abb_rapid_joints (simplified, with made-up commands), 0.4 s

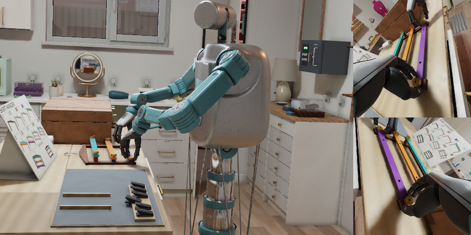R joints 15 60 -34 104 64 -44 -13, 421 -306 36, 0 0 -100, 79 62 0, 33, tips 15 23 124, 23 71 125, 7 71 125. L joints 51 29 -81 104 34 -53 28, 405 14 36, 0 0 -100, -63 77 0, 34, tips 16 -22 124, 24 -71 125, 7 -72 125. Torso joints 411. Base. Camera 559 2048 530, -16 -97 -15, -99 16 5
T_ROB_R: MoveAbsJ [15.2,59.9,-33.7,103.8,64.2,-43.5,-13.3], v10, fine, tool0;
T_ROB_R: g_MoveTo 33.2;
T_ROB_R: Set_thumb [15.1,22.7,124.0];
T_ROB_R: Set_index [23.3,70.6,125.0];
T_ROB_R: Set_middle [6.6,71.1,124.9];
T_ROB_L: MoveAbsJ [50.6,29.0,-80.9,103.9,34.2,-53.0,28.5], v10, fine, tool0;
T_ROB_L: g_MoveTo 34.2;
T_ROB_L: Set_thumb [15.8,-22.3,124.4];
T_ROB_L: Set_index [24.3,-71.3,124.8];
T_ROB_L: Set_middle [6.5,-71.5,125.0];
Set_torso [410.8];
Set_base [0.0,0.0,0.0];

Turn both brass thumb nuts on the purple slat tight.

T_ROB_R: g_MoveTo 22.6;
T_ROB_R: Set_thumb [15.2,30.6,124.0];
T_ROB_R: Set_index [23.3,63.7,125.0];
T_ROB_R: Set_middle [6.7,63.2,124.9];
T_ROB_L: MoveAbsJ [50.6,29.0,-81.0,104.0,34.2,-53.1,28.4], v10, fine, tool0;
T_ROB_L: g_MoveTo 23.0;
T_ROB_L: Set_thumb [15.2,-30.4,124.4];
T_ROB_L: Set_index [23.3,-64.3,124.8];
T_ROB_L: Set_middle [6.5,-63.5,125.0];
Set_base [0.0,0.2,0.0];
